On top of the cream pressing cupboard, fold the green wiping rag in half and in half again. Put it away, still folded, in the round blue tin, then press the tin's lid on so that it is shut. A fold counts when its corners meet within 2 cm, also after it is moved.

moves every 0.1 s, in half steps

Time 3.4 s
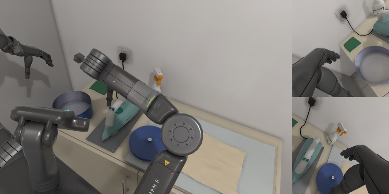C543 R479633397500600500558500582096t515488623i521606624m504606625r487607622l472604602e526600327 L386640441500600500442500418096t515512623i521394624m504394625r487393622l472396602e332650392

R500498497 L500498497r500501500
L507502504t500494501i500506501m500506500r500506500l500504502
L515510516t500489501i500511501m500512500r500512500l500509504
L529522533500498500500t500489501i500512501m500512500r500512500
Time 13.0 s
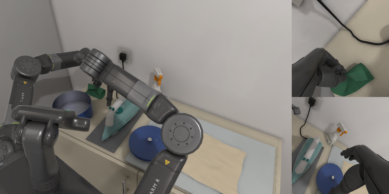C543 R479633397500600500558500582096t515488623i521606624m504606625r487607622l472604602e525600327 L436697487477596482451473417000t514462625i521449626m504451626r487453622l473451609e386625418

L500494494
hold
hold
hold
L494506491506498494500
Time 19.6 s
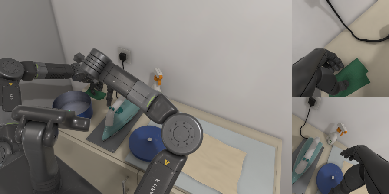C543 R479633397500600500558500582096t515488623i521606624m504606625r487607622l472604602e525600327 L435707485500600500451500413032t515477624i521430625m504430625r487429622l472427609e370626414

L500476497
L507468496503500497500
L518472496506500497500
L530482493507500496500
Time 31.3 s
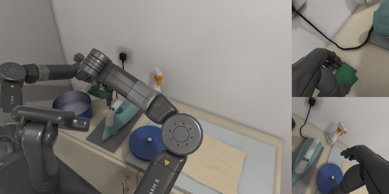C543 R479633397500600500558500582096t515488623i521606624m504606625r487607622l472604602e525600327 L444707482501600501426502433048t515487625i521423625m504423625r487422622l472421609e370633416

Lt500496500
Lt500494500i500502500m500502500r500504500l500504500
L500500497t501481497i499509499m500505499r500506500l500506500
Lt502471493i499515497m500508498r500506500l500506500
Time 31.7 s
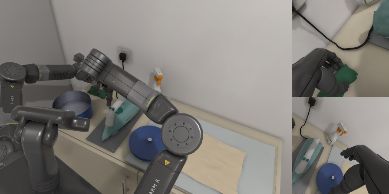C543 R479633397500600500558500582096t515488623i521606624m504606625r487607622l472604602e525600327 L444707482501600501426502433038t515480624i521427625m504426625r487427622l472425609e370633416

Lt502479495i499512498m500508498r500506500l501506500
L500498497t501494499m500506500r500507500l501507500
L500498497t500505503i500500501r500507500l500507500
L500500497t499508503m500502501r500506500l500506500
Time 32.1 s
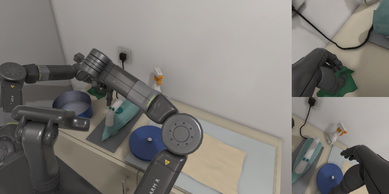C543 R479633397500600500558500582096t515488623i521606624m504606625r487607622l472604602e525600327 L444707482501600502426502433012t516464622i520438624m504435624r487436622l472434609e370633416

L500502497t499507502i501499501r500504500l500505500
Lm500502501r500504500
Lt499505502i500499501l500502500
Lt499505502i500499501
L499504496l500501500
Li500501500m500501500r500502500l500502500
Lt500502501i500502500m500502500
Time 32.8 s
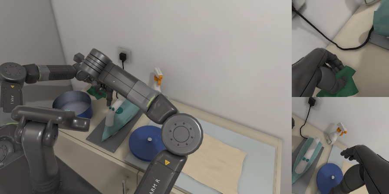C543 R479633397500600500558500582096t515488623i521606624m504606625r487607622l472604602e525600327 L444707482502600502426503433015t515467623i521437625m504437625r487442622l472439609e370633416

Lt500498499i500504499m500503499l500502500
Lt501493499i500506499m500504499
Lr500501500l500501500
Lt500494499l500501500
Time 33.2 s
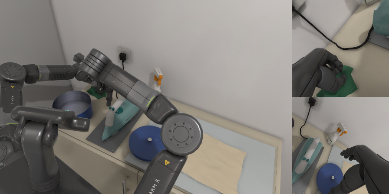C543 R479633397500600500558500582096t515488623i521606624m504606625r487607622l472604602e525600327 L444707482502600502426503433005t516462622i521442624m504441624r487443622l472441609e370633416

L500502497t500496499i500503499m500502500r500502500l500502500
Lt500497499i500503499m500503500r500502500l500502500
L499502496l500502500
Lt500498500i500502500r500502500
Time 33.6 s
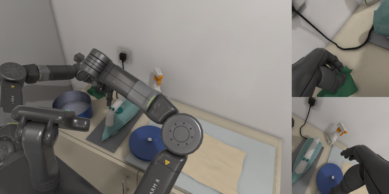C543 R479633397500600500558500582096t515488623i521606624m504606625r487607622l472604602e525600327 L444707482502600502426503433001t516460622i521445624m504443624r487445622l472444609e370633416

Li500502500l500501500
Lt500497500m500502500l500501500
Lt500497499i500503499r500502500l500502500
Lm500503499
Lt500496499i500504499
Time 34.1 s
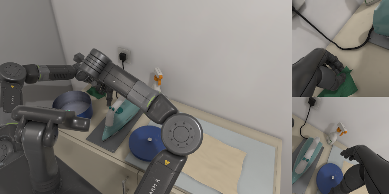C543 R479633397500600500558500582096t515488623i521606624m504606625r487607622l472604602e525600327 L444707482502600502426503433000t516459622i521445624m504444624r487447622l472445609e370633416

hold
hold
Lm500502500r500501500l501501500
L500496497500500500500
L499490496497500503500t500497499
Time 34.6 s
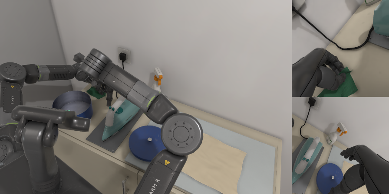C543 R479633397500600500558500582096t515488623i521606624m504606625r487607622l472604602e525600327 L444707482502600502426503433000t516459622i521445624m504444625r487449622l473446609e370633416

L497480494491500508500t500498499l500501500
L494466494487502513500i499503499r500501500
L492458494487502515500t500498500
L489460491486504517500t500498500
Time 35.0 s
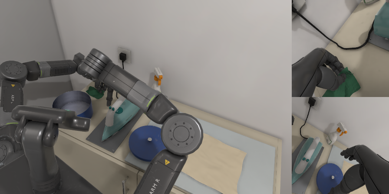C543 R479633397500600500558500582096t515488623i521606624m504606625r487607622l472604602e525600327 L442702481494600494426492433000t516460623i521445624m504445625r487449622l472447609e372631416

L487464490486506517500
L489476491488506511500i500503500
Ll500501500
Lm500502500
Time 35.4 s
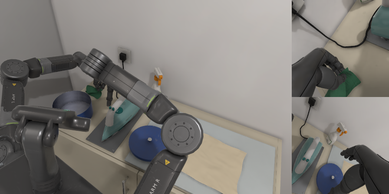C543 R479633397500600500558500582096t515488623i521606624m504606625r487607622l472604602e525600327 L440698480487598488425483437000t516460623i521446625m504445625r487450622l472448609e374629416

Li500503499r500501500
Ll500501500
Lt500496499i500503499m500502499
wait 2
L500500500r500501500
hold
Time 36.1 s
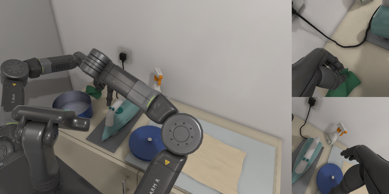C543 R479633397500600500558500582096t515488623i521606624m504606625r487607622l472604602e525600327 L440698480487598488425483437000t516460623i521446625m504446625r487451622l472449609e374629417

L500498497
L501496496501500501500
hold
hold
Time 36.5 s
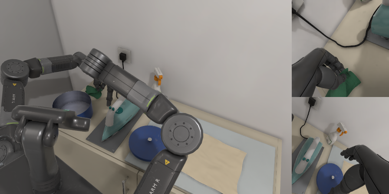C543 R479633397500600500558500582096t515488623i521606624m504606625r487607622l472604602e525600327 L440698480487598488425483437000t516460623i521446625m504446625r487451622l472449609e374629417

L510494504504500493500
L518492513510500487500
L525490517514500483500
L527490519517500481500
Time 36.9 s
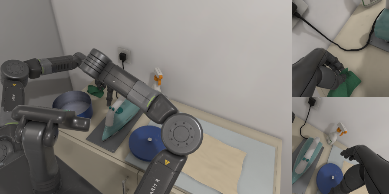C543 R479633397500600500558500582096t515488623i521606624m504606625r487607622l472604602e525600327 L443698482493600494424490436000t516460623i521446625m504446625r487451622l472449609e374630417

L522492515519500476500
L513498510522502474500
L507502504525504471500
L501506501526504469500
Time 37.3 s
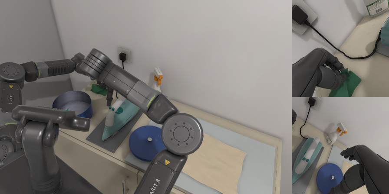C543 R479633397500600500558500582096t515488623i521606624m504606625r487607622l472604602e525600327 L447697486509599507423512437000t516460623i521446625m504446625r487451622l472449609e368633416

L499508499525504471500
L496514496523506469500
L492518491520506472500
L486520488519506476500
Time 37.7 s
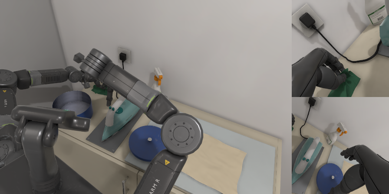C543 R479633397500600500558500582096t515488623i521606624m504606625r487607622l472604602e526600327 L447700486529593521426536443000t516460623i521446625m504446625r487451622l472449609e359641413

L489512491513504485500
hold
hold
L501496496
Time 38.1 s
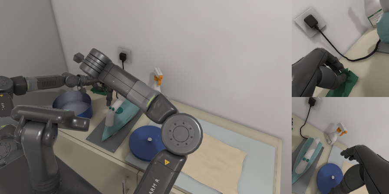C543 R479633397500600500558500582096t515488623i521606624m504606625r487607622l472604602e526600327 L446702486535590526428544447000t516460623i521446625m504446625r487451622l472449609e355647412

hold
hold
hold
L502496493
hold
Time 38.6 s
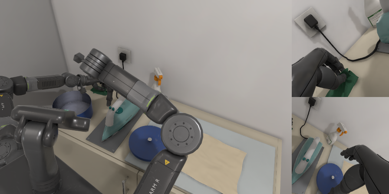C543 R479633397500600500558500582096t515488623i521606624m504606625r487607622l472604602e526600327 L445702486535590526427544447000t516460623i521446625m504446625r487451622l472449609e355646412

hold
hold
L503482500499498501500e508480503
Re497496500 L504468504497498503500e514464503
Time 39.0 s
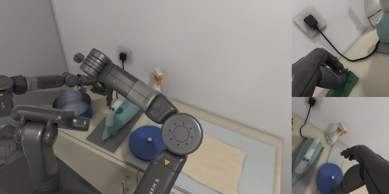C543 R479633397500600500558500582096t515488623i521606624m504606625r487607622l472604602e526600327 L446701486535590525428543446000t516460623i521446625m504446625r487451622l472449609e355645412

L507446507497496506500e521450502
L507440510494496508500
L505432520494494508500
L502432528493492510500
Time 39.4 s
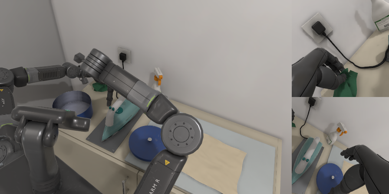C543 R479633397500600500558500582096t515488623i521606624m504606625r487607622l472604602e525600326 L447690489530593523427538443000t516460623i521446625m504446625r487451622l472449609e359637412

L497438537493492510500
L494442542494492508500
L492448547494494508500
L494452545494494508500
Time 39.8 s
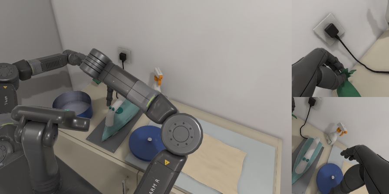C543 R479633397500600500558500582096t515488623i521606624m504606625r487607622l472604602e525600327 L445681496524595520428532438000t516460623i521446625m504446625r487451622l472449609e365632414

L494460539496494507500
L495470527
L496482513499496501500
hold
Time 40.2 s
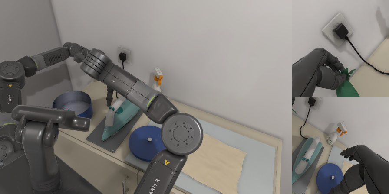C543 R479633397500600500558500582096t515488623i521606624m504606625r487607622l472604602e525600326 L444675502521596518429528435000t516460623i521446625m504446625r487451622l472449609e370631416

hold
L501498496501500501500
hold
hold
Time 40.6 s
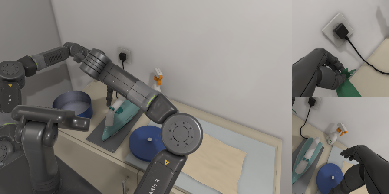C543 R479633397500600500558500582096t515488623i521606624m504606625r487607622l472604602e525600326 L444675502520596519429527435000t516460623i521446625m504446625r487451622l472449609e371631416

L500496497
hold
L501500499501500499500
L506512500509498492500
L508526500514496483500
L511540500520496478500
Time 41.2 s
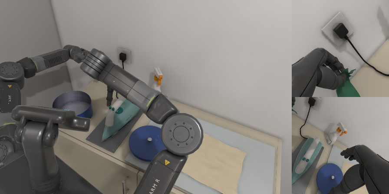C543 R479633397500600500558500582096t515488623i521606624m504606625r487607622l472604602e525600326 L445678503524594523431534435000t516460623i521446625m504446625r487451622l472449609e369632416

L510548493520496478500
L507552476516498485500
L504546458506498494500
L502536445497500503500
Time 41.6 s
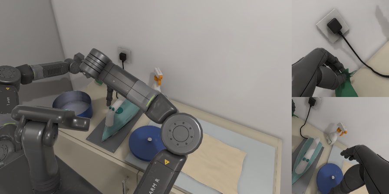C543 R479633397500600500558500582096t515488623i521606624m504606625r487607622l472604602e525600326 L447687501533589532437546438000t516460623i521446625m504446625r487451622l472449609e364635415

L501530441488500511500
L501528443480500519500
L501526452475500526500e537450495
L501524460473500529500
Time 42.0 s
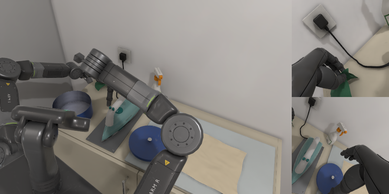C543 R479633397500600500558500582096t515488623i521606624m504606625r487607622l472604602e525600326 L446693490524594523433533434000t516460623i521446625m504446625r487451622l472449609e369624413

L502520470474500528500
L502514479477500522500
L502512484480500519500
L502516487486500517500
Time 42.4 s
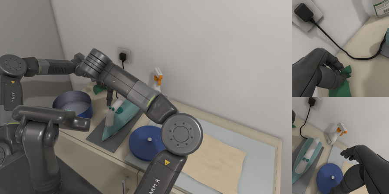C543 R479633397500600500558500582096t515488623i521606624m504606625r487607622l472604602e525600327 L446697486510599509429514430000t516460623i521446625m504446625r487451622l472449609e374622414

L502522490488500514500
L503528494490500510500
L503528497491500508500
L500530500
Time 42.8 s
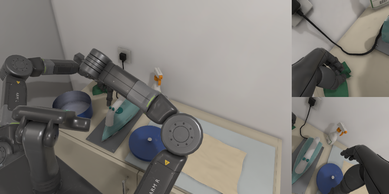C543 R479633397500600500558500582096t515488623i521606624m504606625r487607622l472604602e525600327 L446703484501600500429501430000t516460623i521446625m504446625r487451622l472449609e379624416

L500524500
L500514500
hold
hold
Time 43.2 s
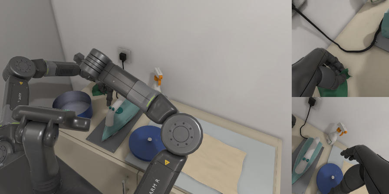C543 R479633397500600500558500582096t515488623i521606624m504606625r487607622l472604602e525600327 L446707485500600500429500430000t516460623i521446625m504447625r487451622l472449609e380626417

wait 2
Lt500497499i500502499m501501500r500499500
Lt499506501i500493501m500492501r499489501l497490502
Lt499520501i500480501m500484501r499477501l498477502
Lt499527501i500475500m500473500r500467501l499473501
Lt500522500i500482500m500479500r501477499l503477498
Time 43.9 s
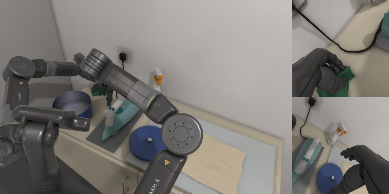C543 R479633397500600500558500582096t515488623i521606624m504606625r487607622l472604602e525600327 L446707485500600500429500430030t515476625i521430626m504431626r486430623l470429611e380626417

Li500488500
Li500495500m500496500r501497498l502494499
hold
Lr500499500l500499500
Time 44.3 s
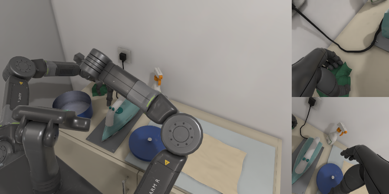C543 R479633397500600500558500582096t515488623i521606624m504606625r487607622l472604602e525600327 L446707485500600500429500430054t515488624i521418626m504419625r488418622l473416609e380626417

hold
hold
L500498497
L500500497
hold
L500502497
Lm500499500
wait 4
Lm500498501
L500502497
hold
hold
hold
Lm501497501
hold
hold
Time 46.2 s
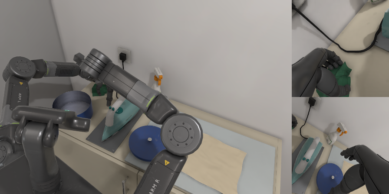C543 R479633397500600500558500582096t515488623i521606624m504606625r487607622l472604602e525600327 L446707485500600500429500430054t515488624i521418626m505419625r488418622l473416609e380626417

L500484497t500496500i500504500m500503500r500504500l500503500
L499466499t500490500i500510500m499509500r500510500l500509500
L491440506t500493500i500503500m499502500r500506500l500506500
L479420512t501481497i500509499m500505499r500505500l500505500
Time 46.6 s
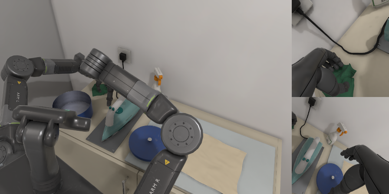C543 R479633397500600500558500582096t515488623i521606624m504606625r487607622l472604602e525600327 L445700486500600500429500430041t515481624i521425626m504424625r488425622l472423609e379624416

L461412526t500501500i500503500m500502500r500502500l500501500
L446412539t500498500i500505500m500505500r500504500l500504500
L440424544m500504500
L446434541t500491499i500505499m500501500
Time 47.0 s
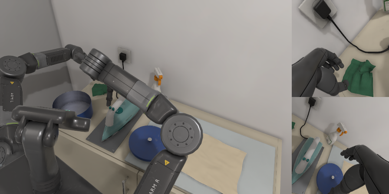C543 R479633397500600500558500582096t515488623i521606624m504606625r487607622l472604602e525600327 L436686492500600500429500430033t515477624i521430625m504428625r488428622l472426609e374624414

L458450532t501479494i500511497m500504498
L471462522t500499500i500501500m500501500
L486480508t499508502i500496501
hold
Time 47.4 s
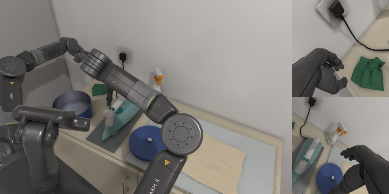C543 R479633397500600500558500582096t515488623i521606624m504606625r487607622l472604602e525600326 L430679498500600499429500430027t515473624i521432625m504429625r488429622l472427609e374625415

hold
L507506490501504501500t500498500i500502500m500502500r500503500l500503500
L517518483501512501500t501494500i500505500m500504500r500506500l500505500
L530536471500520500500m500504500l500505500
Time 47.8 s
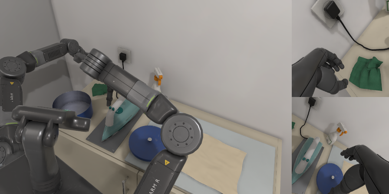C543 R479633397500600500558500582096t515488623i521606624m504606625r487607622l472604602e525600327 L432682496500600500426500433024t515472624i521434625m504432625r488433622l472430609e373625415

L540548461500528500500t500495500i500505500m500504500r500506500l500505500
L549562453500534500500m500504500l500504500
L552566450500536500500t500500499i500501500m500499500r500502500
L547564454500534500500t501492498i500504499m500502500
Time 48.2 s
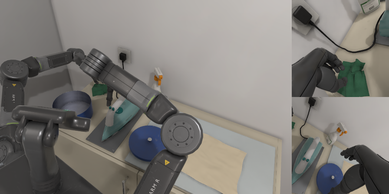C543 R479633397500600500558500582096t515488623i521606624m504606625r487607622l472604602e525600327 L441694488499600500413499451018t515469624i521437625m504435625r488437622l472435609e373630416

L537558461500530500500t500499500i500501500
L525546474500520500500t500496499i500503499m500502500
L514538483499510499500t501489496i500507498m500504499
L507530490t500503501i500499501m500501501
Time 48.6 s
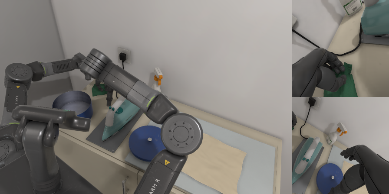C543 R479633397500600500558500582096t515488623i521606624m504606625r487607622l472604602e525600327 L445703484499600499408499461005t516461622i521443624m504438625r488437622l472435609e375635418

L504528493i500497501m500501500
L501524496t499509503
L500522497
L501512499e506500500
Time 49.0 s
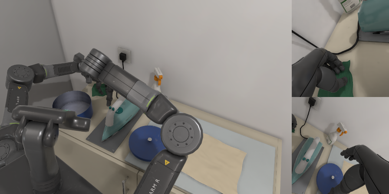C543 R479633397500600500558500582096t515488623i521606624m504606625r487607622l472604602e525600327 L446707483500600499408500461015t515469624i521439625m504438625r488437622l472435609e375637419

Le507500502
hold
Li500499501
Li500498501
hold
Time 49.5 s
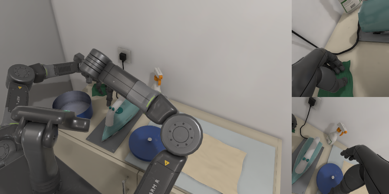C543 R479633397500600500558500582096t515488623i521606624m504606625r487607622l472604602e525600327 L446707483500600499408500461016t515470625i521439625m504438625r488437622l472435609e376637419

Lt499505500i500491501m500494501r500494500l500495500
L497508497t499512499i500484500m500489500r500491500l501490500
Lt499518499i500477499m500486500r500487500l500488500
Lt500519499i500477499m500486500r500490500l500490500
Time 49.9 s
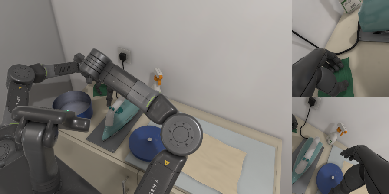C543 R479633397500600500558500582096t515488623i521606624m504606625r487607622l472604602e525600327 L446707484500600500408500461037t515479623i521426624m504428624r488426622l472424610e376637419

Lt500514499i500482499m500489500
Lt500511500i500489500m500491501
Lt500502501i500495500m500495501r500501500l500501500
Lt501486500i500509501m500502501r500503500l500502500
